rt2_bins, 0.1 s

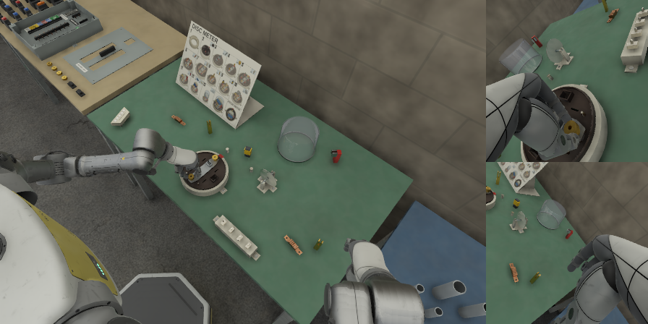R 524 -439 312, 0 0 -100, 87 50 0, 54, tips 11 2 134, 16 99 135, 7 47 80, -11 43 71. L 506 150 69, -1 -2 -100, -78 63 0, 7, tips 16 -34 134, 17 -67 135, 7 -48 68, -11 -46 60. Base. Camera 229 -372 1044, 39 36 -84, 68 -73 1

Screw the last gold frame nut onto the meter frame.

0 128 128 128 128 128 128 121 128 128 128 128 128 128 128 128 128 128 128 128 128 127 129 129 127 131 255 128 126 127 128 130 127 128 128 128 128 128 128 128 128 128
